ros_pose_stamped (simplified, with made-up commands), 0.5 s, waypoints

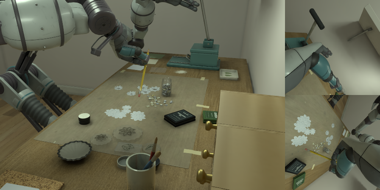R 635 -255 191, 78 35 -51, -57 74 -36, 0, tips 25 47 133, 28 67 135, 9 55 82. L 683 209 364, 62 -76 -20, -71 -65 26, 119, tips 21 13 152, 30 -130 154, 6 -130 154. Camera 885 -1115 451, -27 88 -39, 96 30 0
right_pose: {position: {x: 0.6345, y: -0.2548, z: 0.1911}, orientation: {x: -0.362, y: 0.791, z: -0.004, w: 0.493}}
right_gripper: {position: 0.0000}
right_thumb: {thumb_x: 0.0245, thumb_y: 0.0467, thumb_z: 0.1329}
right_index: {index_x: 0.0275, index_y: 0.0668, index_z: 0.1354}
right_middle: {middle_x: 0.0088, middle_y: 0.0545, middle_z: 0.0817}
left_pose: {position: {x: 0.6829, y: 0.2089, z: 0.3645}, orientation: {x: 0.737, y: -0.234, z: 0.533, w: 0.345}}
left_gripper: {position: 0.1190}
left_thumb: {thumb_x: 0.0214, thumb_y: 0.0135, thumb_z: 0.1519}
left_index: {index_x: 0.0299, index_y: -0.1296, index_z: 0.1536}
left_middle: {middle_x: 0.0058, middle_y: -0.1301, middle_z: 0.1545}

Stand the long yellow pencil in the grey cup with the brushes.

right_pose: {position: {x: 0.6675, y: -0.3636, z: 0.2088}, orientation: {x: -0.189, y: 0.806, z: 0.009, w: 0.561}}
right_thumb: {thumb_x: 0.0250, thumb_y: 0.0492, thumb_z: 0.1320}
right_index: {index_x: 0.0285, index_y: 0.0628, index_z: 0.1334}
right_middle: {middle_x: 0.0088, middle_y: 0.0555, middle_z: 0.0807}
left_pose: {position: {x: 0.6829, y: 0.2091, z: 0.3644}, orientation: {x: 0.737, y: -0.233, z: 0.533, w: 0.344}}
